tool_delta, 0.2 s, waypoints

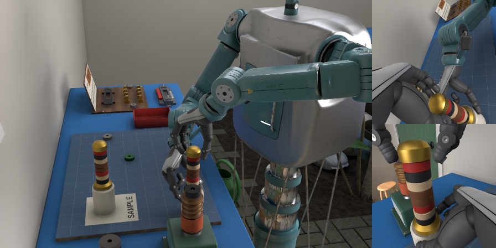R 20 619 892, 49 70 -52, -73 0 -69, 34, tips 16 14 124, 17 79 125, 7 45 63. L 25 489 887, 0 100 -1, 80 -1 -60, 43, tips 16 -17 124, 24 -76 125, 7 -76 125. Base. Camera 696, 1 42 91, 100 -1 0

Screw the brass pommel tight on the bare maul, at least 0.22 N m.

R498500502500499500485t501532492i502468492m500500500 L501500500500500464499t500501500i500500500m500500500 B500500500
